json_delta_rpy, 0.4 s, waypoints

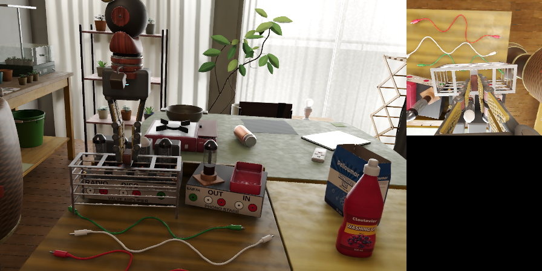R 475 125 170, 0 0 -100, -92 -38 0, 17. Base. Camera 863 -489 445, -31 90 -31, 94 35 6

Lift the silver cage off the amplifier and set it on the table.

{"arm": {"position": {"x": -0.4, "y": 0.8, "z": -3.4}, "grip": 0.00}, "base": {"forward": 0.0, "left": -0.1, "turn_left": 0.0}}
